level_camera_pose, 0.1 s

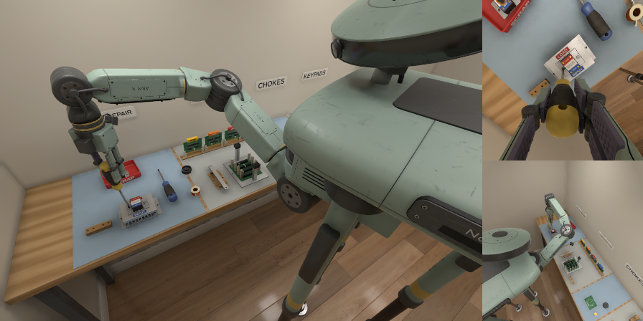R -353 434 461, 0 100 0, 99 0 -16, 30. Base. Camera 637, 2 64 77, 100 -3 0
R412609365500600500599500484030 B500500500

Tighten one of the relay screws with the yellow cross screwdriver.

R412608365500600500599500486000
